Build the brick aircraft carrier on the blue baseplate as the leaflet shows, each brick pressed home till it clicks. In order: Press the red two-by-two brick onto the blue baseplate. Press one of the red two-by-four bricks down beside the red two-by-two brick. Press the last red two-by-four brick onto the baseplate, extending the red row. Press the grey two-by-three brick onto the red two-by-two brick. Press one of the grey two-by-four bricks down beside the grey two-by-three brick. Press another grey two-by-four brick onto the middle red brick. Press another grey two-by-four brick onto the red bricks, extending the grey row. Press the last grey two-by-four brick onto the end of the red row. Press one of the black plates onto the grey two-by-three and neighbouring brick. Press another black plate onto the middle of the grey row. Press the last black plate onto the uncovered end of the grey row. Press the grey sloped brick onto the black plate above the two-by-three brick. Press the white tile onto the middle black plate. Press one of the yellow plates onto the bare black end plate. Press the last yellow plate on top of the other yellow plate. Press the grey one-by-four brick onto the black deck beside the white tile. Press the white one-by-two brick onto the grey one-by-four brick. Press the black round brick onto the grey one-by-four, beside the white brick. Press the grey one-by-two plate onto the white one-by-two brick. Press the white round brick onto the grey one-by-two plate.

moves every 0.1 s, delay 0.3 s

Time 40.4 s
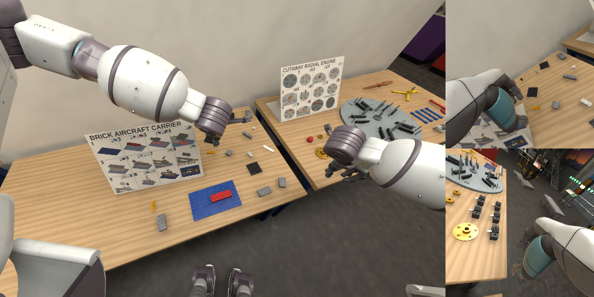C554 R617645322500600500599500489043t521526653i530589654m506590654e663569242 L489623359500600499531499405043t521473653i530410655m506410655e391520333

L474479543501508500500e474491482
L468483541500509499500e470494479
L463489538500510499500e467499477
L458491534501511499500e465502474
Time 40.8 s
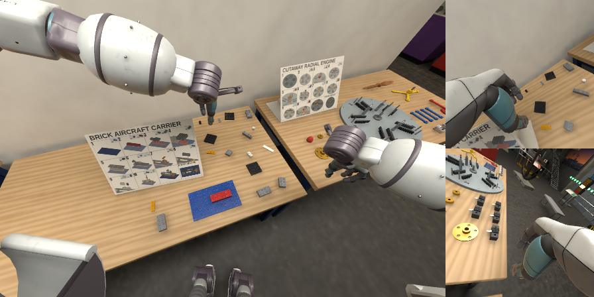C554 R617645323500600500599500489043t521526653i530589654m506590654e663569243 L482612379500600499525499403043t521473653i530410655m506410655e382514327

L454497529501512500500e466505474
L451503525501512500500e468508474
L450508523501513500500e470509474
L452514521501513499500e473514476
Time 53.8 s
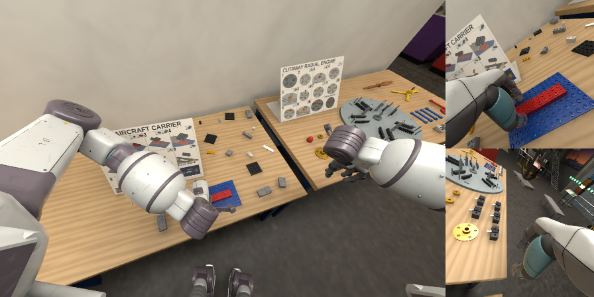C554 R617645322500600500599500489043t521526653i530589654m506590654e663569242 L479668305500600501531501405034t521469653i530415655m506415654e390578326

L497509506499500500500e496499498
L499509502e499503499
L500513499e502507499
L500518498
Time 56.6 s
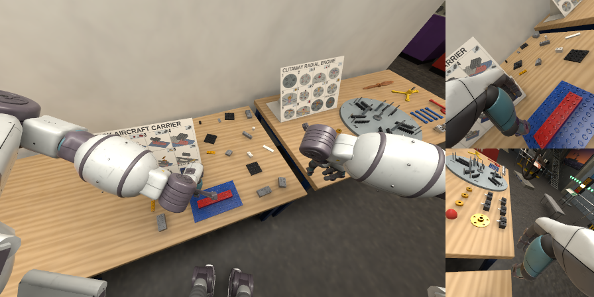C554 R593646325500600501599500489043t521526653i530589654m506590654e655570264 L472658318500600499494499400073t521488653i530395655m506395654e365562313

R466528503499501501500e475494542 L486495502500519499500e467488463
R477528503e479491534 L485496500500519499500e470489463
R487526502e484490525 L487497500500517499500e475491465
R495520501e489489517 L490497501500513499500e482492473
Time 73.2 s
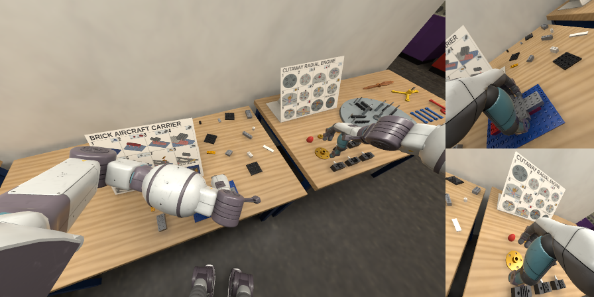C554 R623643359501600500512500599075t522510653i530606654m506606654e668538240 L499670309501600499533499405061t521483653i530402654m506402654e396609310

R494494504 L500491500t500502500i500497500m500497500e501495505
R487490508 L499481501t500504500i500496500m500496500e500492507
R476491515500499500500 L493471505500498500500e495488506
R465496521500498500500 L486465510500496500500t500501500i500499500m500499500e492472516
R460500525500497500500 L481464514500494500500t500503500i500497500m500497500e493452530
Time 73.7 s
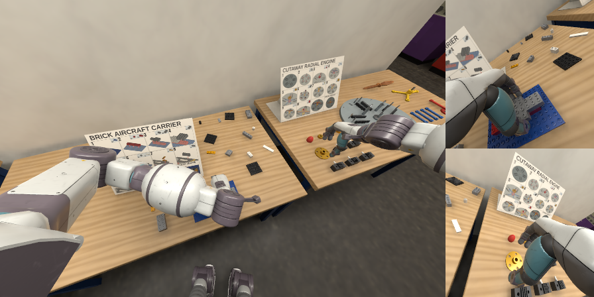C554 R621641360501600501512499599075t522510653i530606654m506606654e667538242 L499667309501600500533499405064t521485653i530400654m506400654e396607312

R460503525500497500500 L479465517500493501500i500496500m500496500e494443532
R460505526500497500500 L477464519499491501500e490443526
R457505528500496500500 L475460520499489501500e486444519
R455508530500496500500 L473459521499488501500e483446512
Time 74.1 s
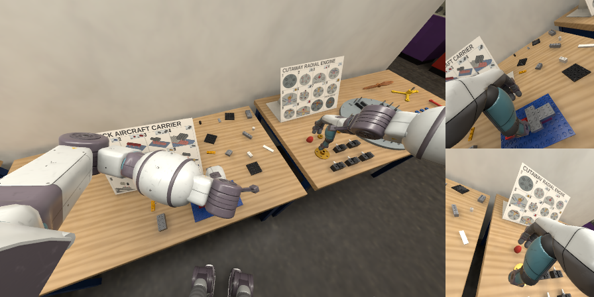C554 R606640369501600501509499600075t522510653i530606654m506606654e663537258 L493653314502600501539500408071t521488653i530397654m505397654e393590321

R455507533501496500500 L472459522500487500500e481448507
R457509535501495500500 L471460523500486500500e479451502
R460511536500495500500 L471460523499486501500e479455498
R462509539501496500500 L472460523499485501500e479456494
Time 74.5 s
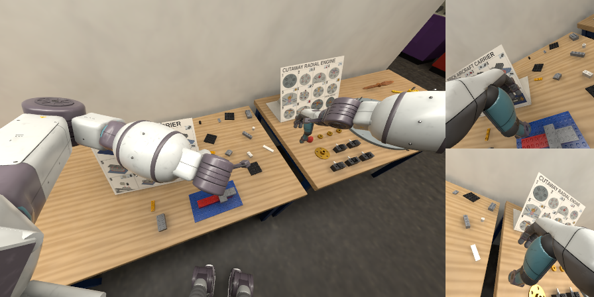C554 R588642382501600500504500600075t522510653i530606654m506606654e653538278 L482636323501600501553500415075t521490653i530394654m505394654e385567327

R464510540501496500500 L471462523499484501500e479458491
R467511542501495500500 L469463525500484501500e480453490
R469513543500495500500 L468465526500484501500e481446489
R472512545501496500500 L466469527500484501500e483444486
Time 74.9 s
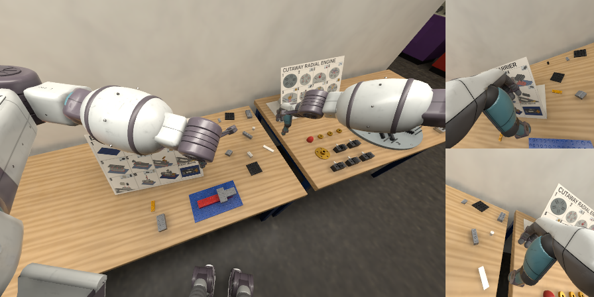C554 R570647397501600500497500600075t522510653i530606654m506606654e639540297 L470619332501600500570499429075t521490653i530394654m505394654e375548324

R474511548501496500500 L465472529500484500500e484445482
R476514548501496500500 L463477530499483500500e484450480
R477514548501496500500 L461480531500483500500e486465480
R479516547501497500500e454524524 L459487532500484501500e485486482
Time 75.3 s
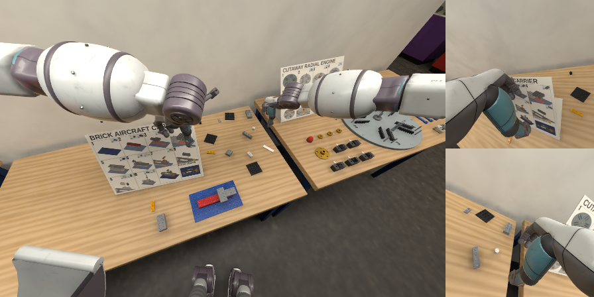C554 R557651416501600500490500599075t522510653i530606654m506606654e621544312 L455605343501600501585500447075t521490653i530394654m505394654e367525317

R479518546501497500500 L458495533500484501500e484501485
R482521541 L459503533500484501500e487506489
R486519536502498500500 L459508533500484501500e491507492
R491519524 L465513528500486501500e493507495
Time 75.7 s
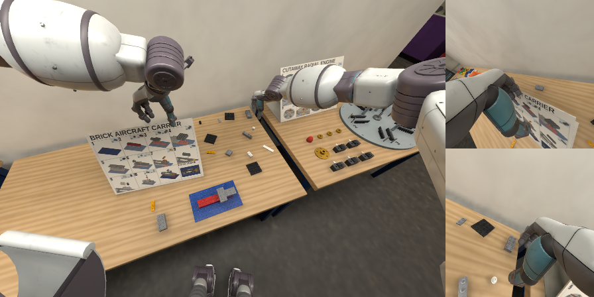C554 R546658437500600499484501599075t522510653i530606654m506606654e600554324 L438598357501600500595499470075t521490653i530394654m505394654e360517310

R497519512 L473514521501490500500e497507498
R501513504 L485510512501494501500
R502505501 L495503505
hold
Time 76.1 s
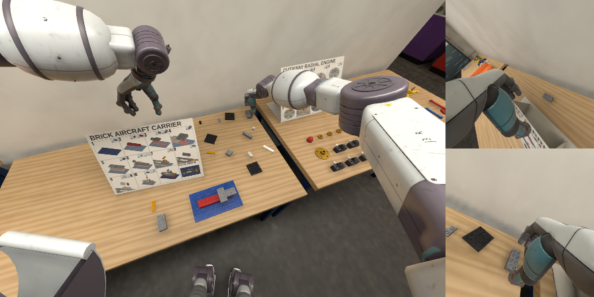C554 R540666449500600499481501598075t522510653i530606654m506606654e585565327 L422602369501600499600499492075t521490653i530394654m505394654e358520307

L500501499501500500500
hold
hold
hold
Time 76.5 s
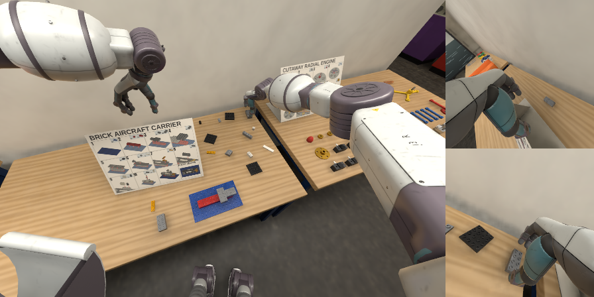C554 R540668449500600500482500598075t522510653i530606654m506606654e583566327 L419603372500600500600500495075t521490653i530394654m505394654e357520307

R501506501 L494505506500497500500
R501511501 L487510512499495501500
R500515500 L483514515499494501500
R499514501t500504500i500497500m500499500 L482513515500493500500
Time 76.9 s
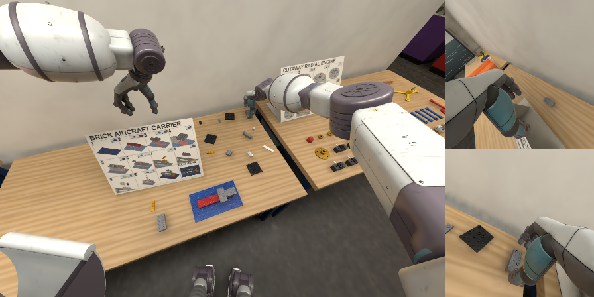C554 R540669450500600500482500598075t522510653i530606654m506606654e583567327 L419604372500600501600500496075t521490653i530394654m505394654e357521307

R499511500t500507500i500494500m500495500 L482513513501493500500
R500506500 L481514514501493500500
R501502500t500505500i500494500m500495500 L476521518501491500500e503507504
Rt500504500i500495500m500495500 L471530523500489500500e506509507
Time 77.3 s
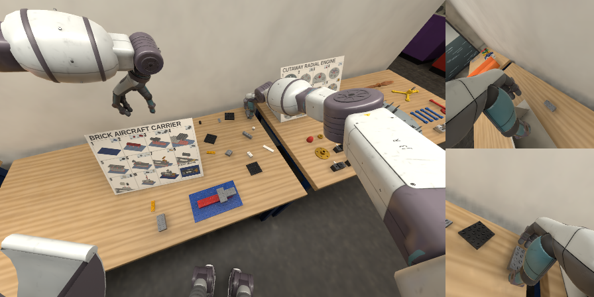C554 R540675449500600500482500598073t522512653i530604654m506605654e580571326 L412609378500600499600500506075t521490653i530394654m505394654e357524308

Ri500495500m500495500 L471536524500489500500e507514509
Rt500499500i500501500m500495500 L473539522500490500500e508517510
Rt500505500i500497500m500499500 L480538516501492500500e508517510
Rt501517498i500490499m500497499 L487532511501495500500e507514508
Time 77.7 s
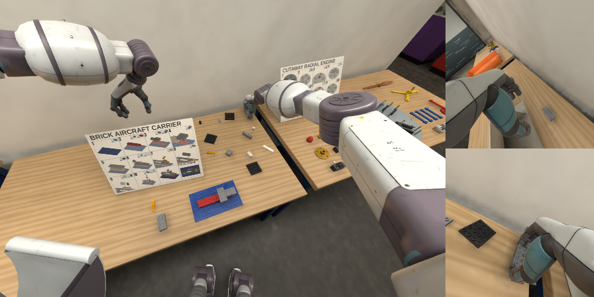C554 R541676450500600500482499598061t522517653i530598654m506599654e579572327 L401620387500600499598500520075t521490653i530394654m505394654e360529311

Rt502528496i500483498m500494499 L493526505501497501500e506512506
Rt502530494i500481497m500491498 L497520502e504509503
Rt502530494i499479497m500489498 L499510501e502504502
hold
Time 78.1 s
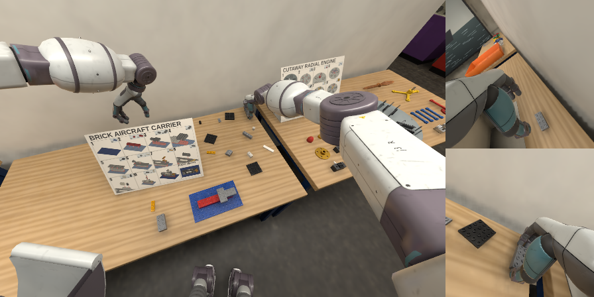C554 R541676449500600500482500598059t522518653i530597654m506598654e580572326 L393635392501600499595499530075t521490653i530394654m505394654e363535314

hold
Ri500479496 L500499500
R500499500
R499492498499502500500
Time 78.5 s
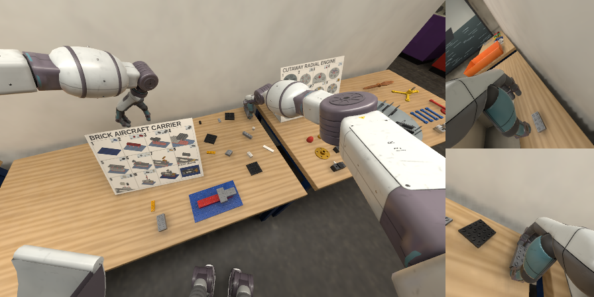C554 R540676449500600500482500598058t522519653i530597655m505598654e580572326 L393639393500600500595500531075t521490653i530394654m505394654e364536315

R498484496499505500500
R497480491500510500500e516476501
R495482485500514500500e519478499
R493482481500517500500e518479499
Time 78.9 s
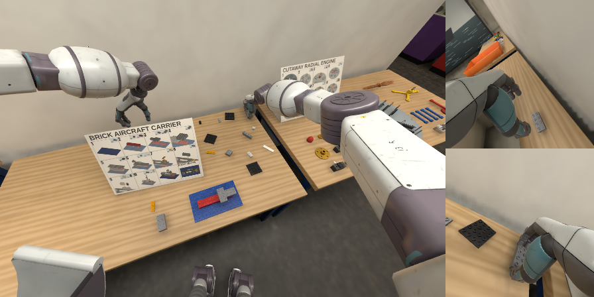C554 R540673449500600500484500599057t522519653i530596655m506597654e582568327 L393639393500600500595500531075t521490653i530394654m505394654e363536315

R491483477500519500500
R490483474500519500500
R489484471500519500500
R489485469499519500500
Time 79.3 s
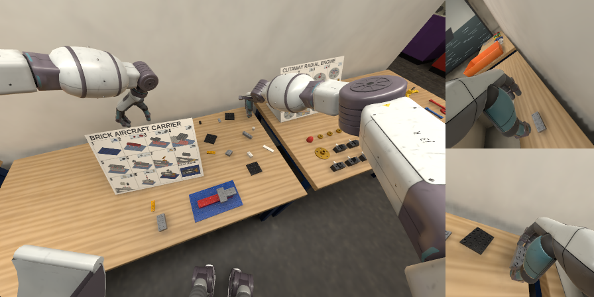C554 R538666443500600501506500600057t522519653i530596655m506597654e590559327 L393639393500600500595500531075t521490653i530394654m505394654e364536315

R488484469499519500500
R487486468499519500500
R487488467498519499500
R487489466498519499500
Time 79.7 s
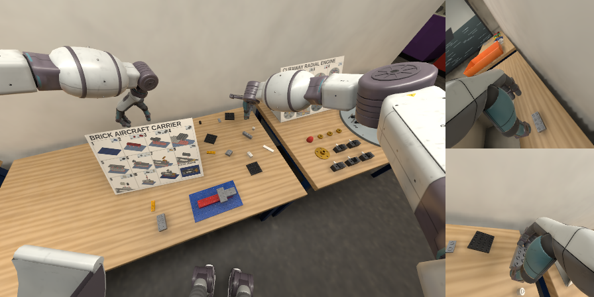C554 R534658430500600502533498594057t522519653i530596655m506597654e594552326 L393639393500600500595500531075t521490653i530394654m505394654e364536315

R487489465498519500500
R487490464498519500500
R486489464499519500500
R486491463499519499500
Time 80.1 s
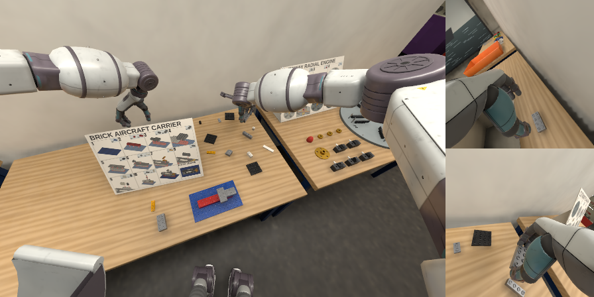C554 R529653416500600502558498581057t522519653i530596655m506597654e594550326 L393639393500600500595500531075t521490653i530394654m505394654e364536315

R486492463498519499500
R485492463498519500500e486494506
R485492463498519500500e485493506
R486493462498520500500e487500504
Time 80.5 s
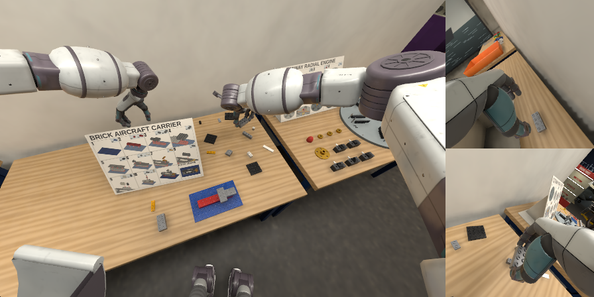C554 R523648401500600503579498562057t522519653i530596655m506597654e592549327 L393639393500600500595500531075t521490653i530394654m505394654e364536315

R485494462498520500500
R486495462498519500500e486500505
R486495462497519500500e482488507
R485495462497519500500e483489506
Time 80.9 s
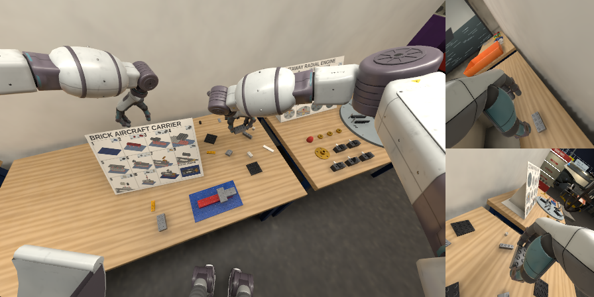C554 R518645385500600503593499537057t522519653i530596655m506597654e588549329 L393639393500600500595500531075t521490653i530394654m505394654e364536315

R485495462498519500500e486500504
R486498462498519500500e487501504
R486499463498519500500e486496504 L501500500
R486498463498520500500e487497503
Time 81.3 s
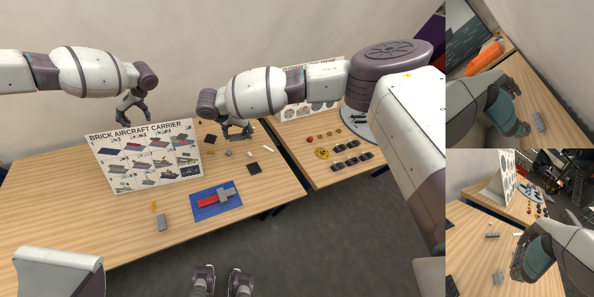C554 R512642369500600502599500510057t522519653i530596655m506597654e582546331 L393639393500600500595500531075t521490653i530394654m505394654e364536315

R486499463498520500500e487494503
R485501463498519501500e488496503
R485501464498519501500e493504502
R486503463497519500500e496513500
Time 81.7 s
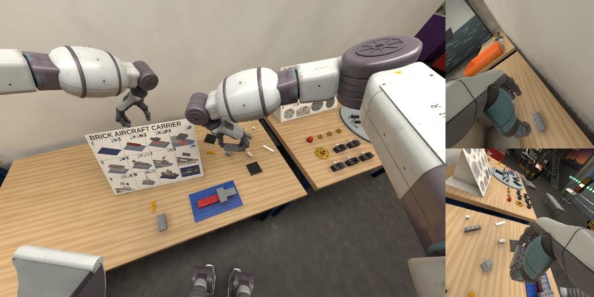C554 R507641353501600503598500481057t522519653i530596655m506597654e577544332 L393639393500600500595500531075t521490653i530394654m505394654e364536315

R486504464498519500500
R486504466498520501500
R487507465498520501500
R487509466498519501500
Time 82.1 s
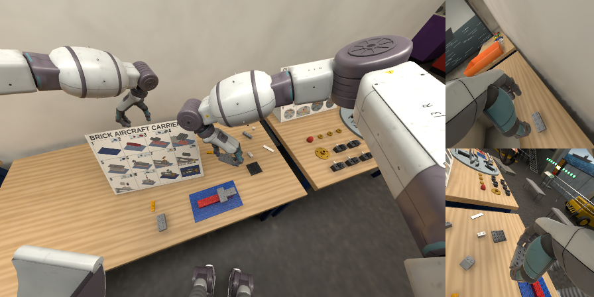C554 R501642338501600502589500455057t522519653i530596655m506597654e575547332 L393639393500600500595500531075t521490653i530394654m505394654e364536315

R487511468498519501500
R488514470498519501500
R488516471499519501500e506526494
R489520473499520501500e509531492
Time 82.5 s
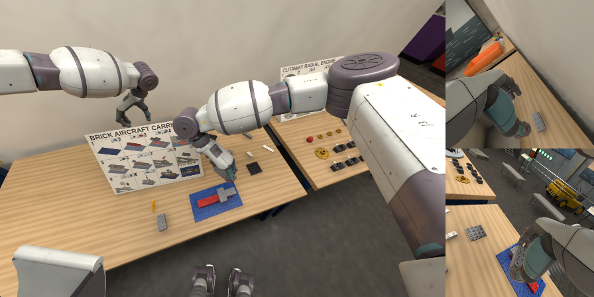C554 R496645324501600502573501432057t522519653i530596655m506597654e576555331 L393639393500600500595500531075t521490653i530394654m505394654e364536315

R491524475499520501500
R493528481499517501500
R495531487499514501500
R497529492499510501500
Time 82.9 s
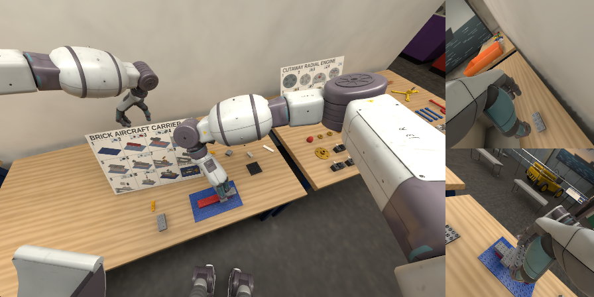C554 R492653312501600502551501414057t522519653i530596655m506597654e579566328 L393639393500600500595500531075t521490653i530394654m505394654e364536315

R499523497
R499514500500501501500
hold
hold
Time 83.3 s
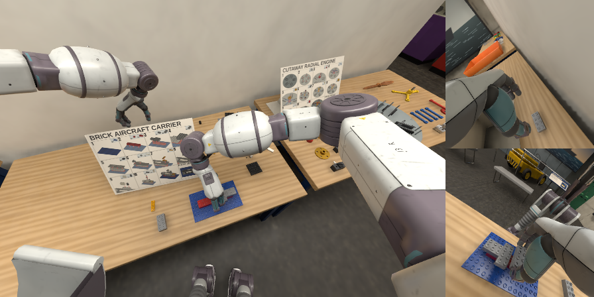C554 R490665307501600501534500406057t522519653i530596655m506597654e580575325 L393639393500600500595500531075t521490653i530394654m505394654e364536315

hold
R502501501500501499500
R503503502500502499500
R502503502
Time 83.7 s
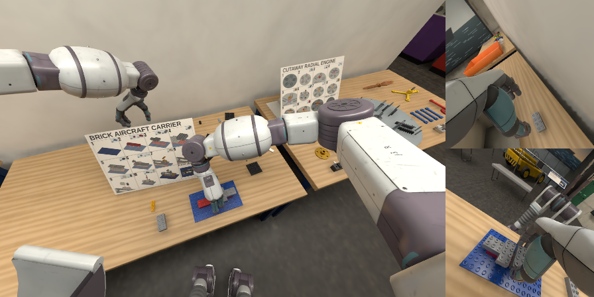C554 R490667307500600501534501406057t522519653i530596655m506597654e580576325 L393639393500600500595500531075t521490653i530394654m505394654e364536315

R501502501
R501502500
R500503500
R499508500
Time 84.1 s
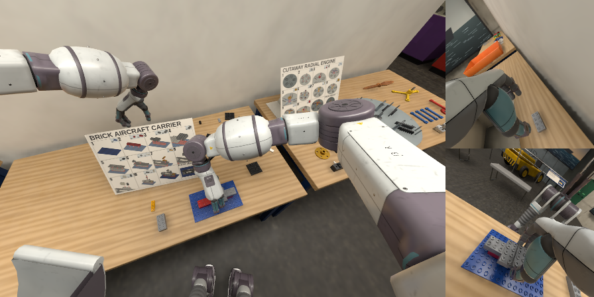C554 R491668308501600501532500405057t522519653i530596655m506597654e580576325 L393639393500600500595500531075t521490653i530394654m505394654e364536315

R499512500
R499511500
hold
hold
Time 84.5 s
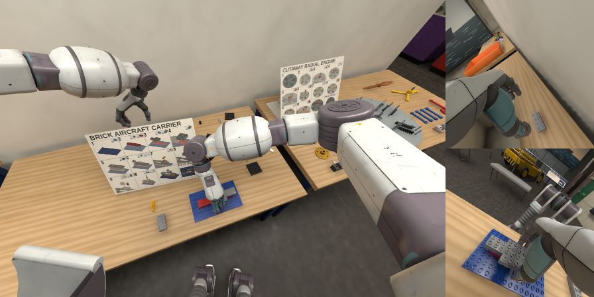C554 R491670308501600501533500405057t522519653i530596654m506597654e580577325 L393639393500600500595500531075t521490653i530394654m505394654e364536316

hold
R500505501t501523496i499485498m500493499
R501502501t500508500i500495500m500497500
R501500500t500499500i501500500m500501500
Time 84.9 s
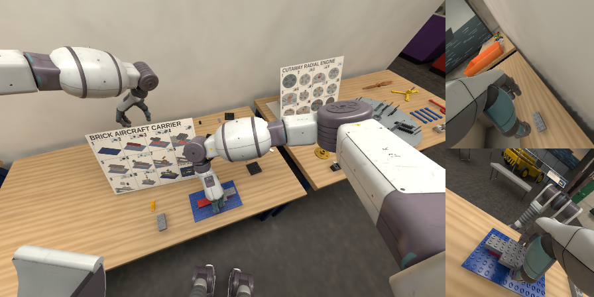C554 R491670308501600501533500405057t522519653i530596654m506597654e579577325 L393639393500600500595500531075t521490653i530394654m505394654e364536316

R501499500i500501500
R501499501m500501500
R500497501t501500500i500501500m500501500
R500490500t500498500i500503500m500503500
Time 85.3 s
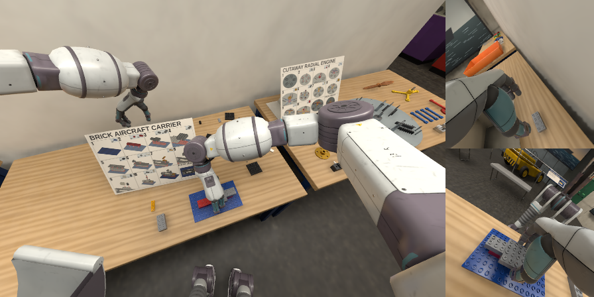C554 R491669307501600501533500405061t521516653i530597655m506598654e580577325 L393639393500600500595500531075t521490653i530394654m505394654e364536315

R497481498t500496500i500504500m500504500
R485477493
R471477487500499500500t500499500m500501500
R459483483500498499500t500497500i500504500m500503500
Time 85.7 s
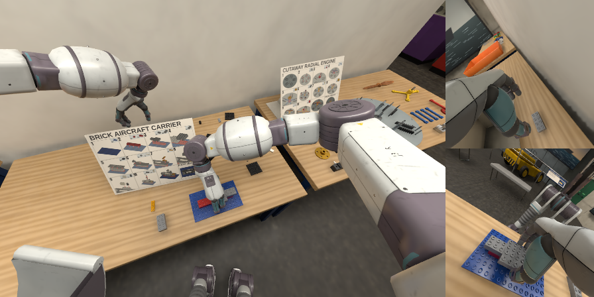C554 R491667308501600501532500405064t522515653i530599654m506600654e581575325 L393639393500600500595500531075t521490653i530394654m505394654e364536315

R452489480m500503500
R449494478500499500500
R450497478500499501500
R450502477e456529491
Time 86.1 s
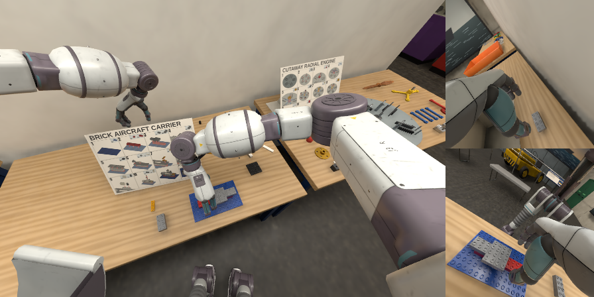C554 R478658302502600501534501406071t522512653i530603655m506603654e566574328 L393639393500600500595500531075t521490653i530394654m505394654e364536315

R450505477500499501500e459550480
R451509478500499501500e460559471
R454512480500499501500e460557466
R461517483500499501500e465550465
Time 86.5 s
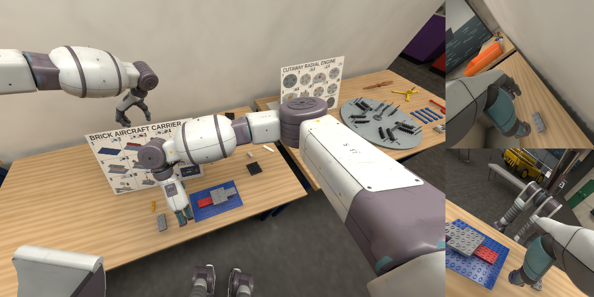C554 R456658292502600501535500406074t522510653i530605654m506605654e547586325 L393639393500600500595500531075t521490653i530394654m505394654e364536315

R471521487501499501500e473536473
R484521493e485518484
R494518498
R499510499
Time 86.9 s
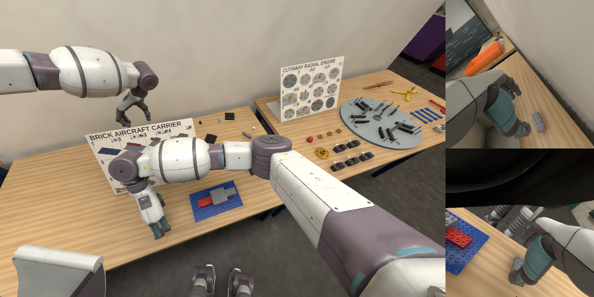C554 R438663284501600500537499407074t522510653i530605654m506605654e532607311 L393639393500600500595500531075t521490653i530394654m505394654e364536315

R500504499
hold
hold
R501506501
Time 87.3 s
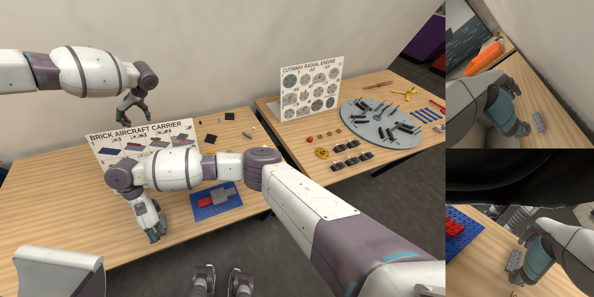C554 R435669283501600501537500407074t522510653i530605654m506605654e530609309 L393639393500600500595500531075t521490653i530394654m505394654e364536316

R501511501
R501514500e502510494
R500513500t500503500i500498500m500499500e501513491
R500510500t500506500i500495500m500495500
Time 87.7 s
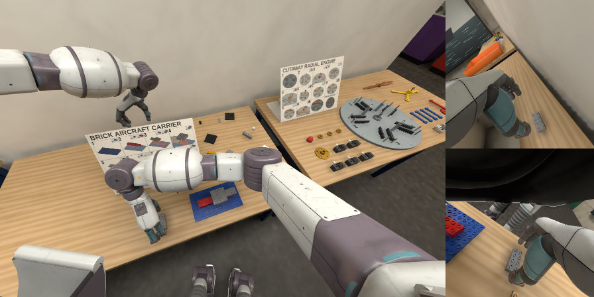C554 R435671283500600501537501407074t522510653i530605654m506605654e530609309 L393639393500600500595500531075t521490653i530394654m505394654e364536316

R500506500500500500500i500495500
Rt500505500i500495500m500495500
Rt500504500i500495500m500495500
Rt500504500i500495500m500495500
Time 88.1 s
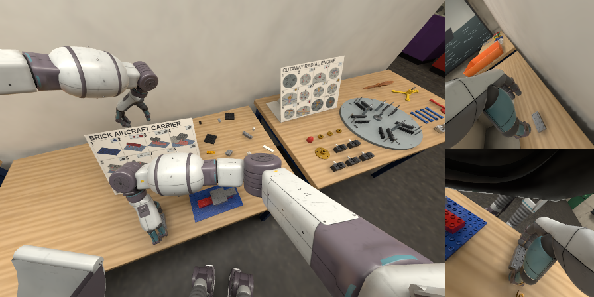C554 R435675283500600501537501407068t522514653i530602654m506603654e530613306 L393639393500600500595500531075t521490653i530394654m505394654e364536315

Rt500499500i499500500m500495500
Rt500510500i500495500m500498500
Rt501522497i500488498m500496499
Rt502532494i500481497m500493498
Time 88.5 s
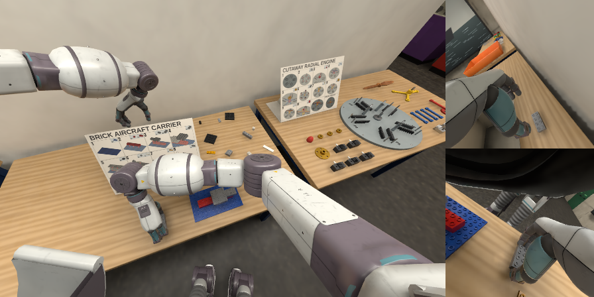C554 R435676283500600501537500407061t522516653i530598655m506598654e530613306 L393639393500600500595500531075t521490653i530394654m505394654e364536315

Rt502529494m500491498
R500499500t502530494i499479497m501488498
R501493501
R503485502
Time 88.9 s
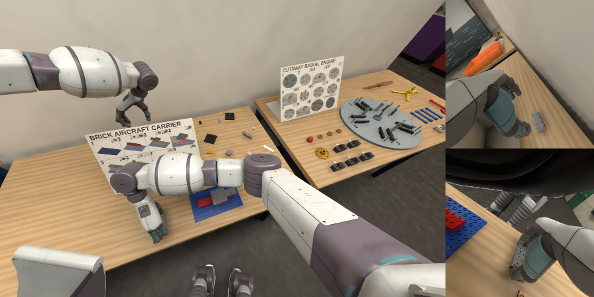C554 R435676283500600501537500407058t522519653i530597654m505598654e530613306 L393639393500600500595500531075t521490653i530394654m505394654e364536315

R511479505
R520476509500501500500
R531478514
R539482517
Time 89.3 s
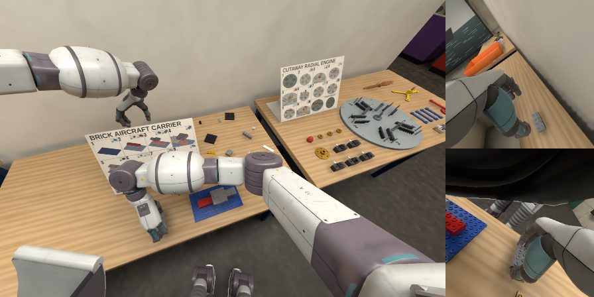C554 R437670284500600501537501407057t522519653i530597655m506597655e532611308 L393639393500600500595500531075t521490653i530394654m505394654e364536315

R543488519499501500500e542484514
R544492520e543477516
R544495520500501499500e543480511
R544498520e542485506
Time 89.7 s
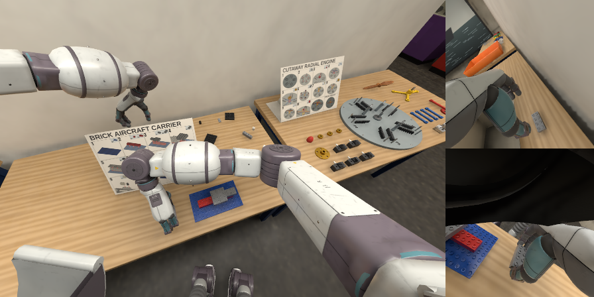C554 R452663291499600501536501407057t522519653i530597655m506597655e548606314 L393639393500600500595500531075t521490653i530394654m505394654e364536315

R543501519e540477509
R540503518499501499500e536477508
R533506516e530487502
R526511512e523497497
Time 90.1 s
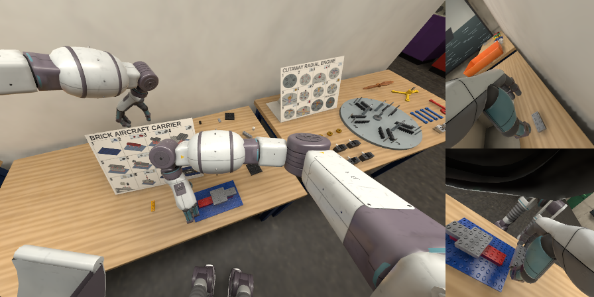C554 R471662299500600501535501406057t522519653i530597655m506597655e567597318 L393639393500600500595500531075t521490653i530394654m505394654e364536315

R515512507500500500500
R506512503
R501509500
hold
